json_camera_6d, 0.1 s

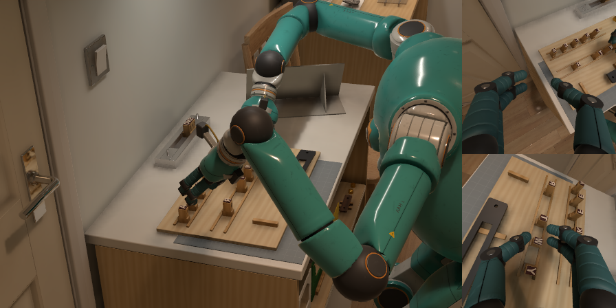R 44 12 1762, -21 95 -22, -97 -23 -9, 24, tips 0 -21 146, 12 20 146, -12 20 147. L -54 67 1444, -38 47 79, 75 -35 57, 38, tips 0 28 145, 12 -27 146, -12 -27 146. Base. Camera 943, -4 -87 -49
{"right": {"position": [0.044, 0.012, 1.762], "rotation": [0.132, -0.191, -0.973, -0.968, -0.234, -0.086], "gripper": 0.024, "thumb": [0.000, -0.021, 0.146], "index": [0.012, 0.020, 0.146], "middle": [-0.012, 0.020, 0.147]}, "left": {"position": [-0.054, 0.067, 1.444], "rotation": [-0.544, -0.809, 0.223, 0.748, -0.348, 0.566], "gripper": 0.038, "thumb": [0.000, 0.028, 0.145], "index": [0.012, -0.027, 0.146], "middle": [-0.012, -0.027, 0.146]}, "base": [0.000, 0.000, 0.000]}

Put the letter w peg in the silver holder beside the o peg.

{"right": {"position": [0.043, 0.014, 1.764], "rotation": [0.132, -0.191, -0.973, -0.968, -0.234, -0.086], "gripper": 0.024, "thumb": [0.000, -0.022, 0.146], "index": [0.012, 0.020, 0.146], "middle": [-0.012, 0.021, 0.147]}, "left": {"position": [-0.054, 0.067, 1.444], "rotation": [-0.544, -0.809, 0.223, 0.748, -0.348, 0.566], "gripper": 0.038, "thumb": [0.000, 0.028, 0.145], "index": [0.012, -0.027, 0.146], "middle": [-0.012, -0.027, 0.146]}, "base": [0.000, 0.000, 0.000]}
